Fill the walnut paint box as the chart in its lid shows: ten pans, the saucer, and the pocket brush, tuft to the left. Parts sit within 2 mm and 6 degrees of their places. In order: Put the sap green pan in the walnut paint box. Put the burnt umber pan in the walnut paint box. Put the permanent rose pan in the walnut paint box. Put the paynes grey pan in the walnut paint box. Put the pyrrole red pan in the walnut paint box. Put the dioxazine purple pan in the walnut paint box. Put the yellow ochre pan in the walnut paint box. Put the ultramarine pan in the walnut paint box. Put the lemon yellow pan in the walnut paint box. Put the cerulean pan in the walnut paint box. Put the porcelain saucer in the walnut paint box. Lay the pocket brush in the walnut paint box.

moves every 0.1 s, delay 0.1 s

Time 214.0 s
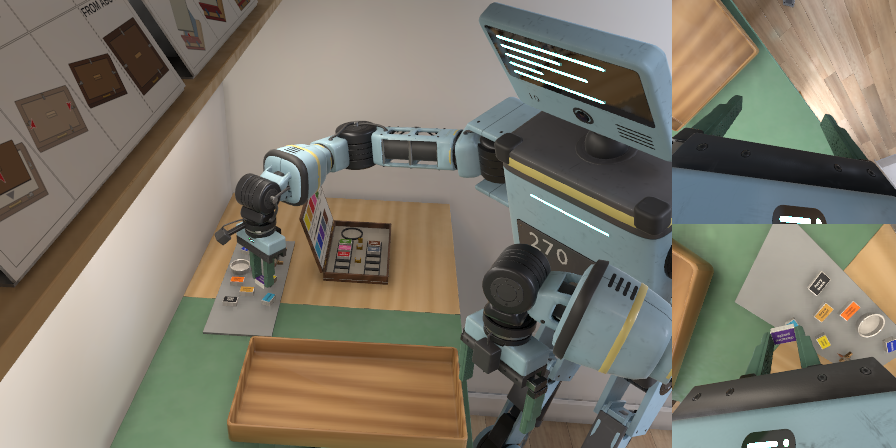C530 R465711552499600499429499570031e516656611 L559676428500600501555500417110e626634392

R552488531500485499500
R552492532500485499500
R551500535500485498500
R548506537500485498500
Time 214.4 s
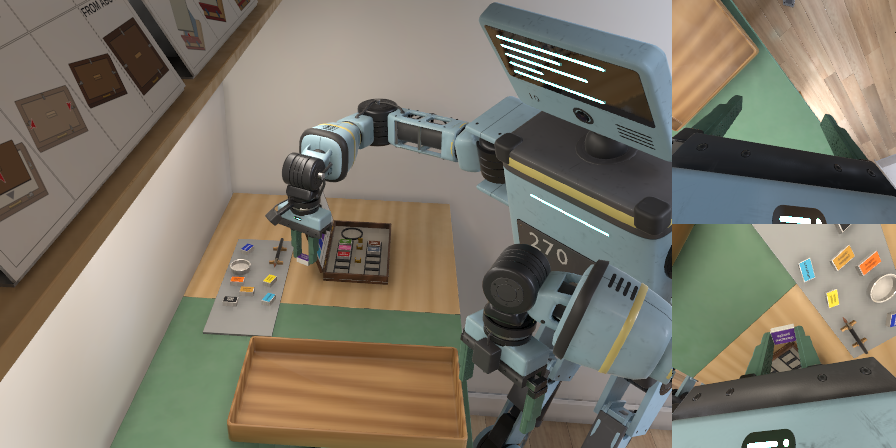C530 R488705565499600500415499553031e530650631 L559676428500600501555500417110e626634392

R545513539500485499500
R543518541500485499500e547480531
R541521542500485499500e548480526
R538521541500486499500e546480521
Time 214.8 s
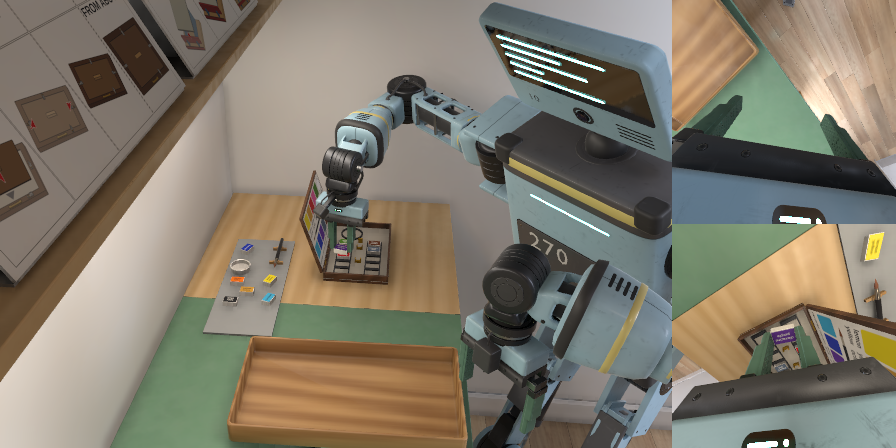C530 R508711582500600500405500532031e549641646 L559676428500600501555500417110e626634392

R532521536500488499500
R526520529500490500500
R518520520500493500500
R510516512500496500500
